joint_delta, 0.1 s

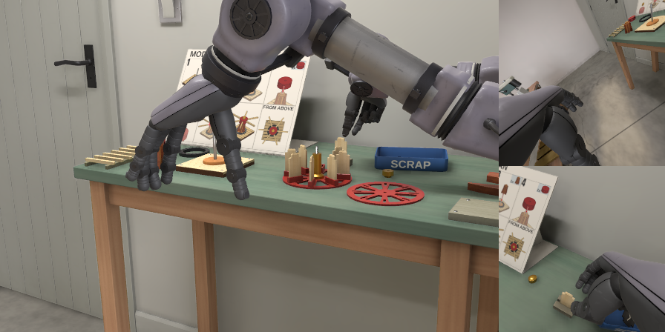R joints 2 15 89 -24 -78 105, 462 -480 910, 34 -3 -94, -8 -100 0, 22, tips 15 28 124, 22 65 125, 5 65 126, -11 40 66, -27 38 60. L joints 0 2 120 7 -83 -6, 456 264 989, 0 0 -100, -99 15 0, 96, tips 15 12 123, 26 -106 124, 5 -106 125, -16 -106 122, -40 -102 103. Torso joints 741. Base. Camera 121 875 1190, 39 -89 -25, -92 -39 -3

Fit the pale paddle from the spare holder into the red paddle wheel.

R515497478495503508499t500500499i500500500m500500500r500500500l500500500 L501500499500500500500t500500500i500500500 B500500500
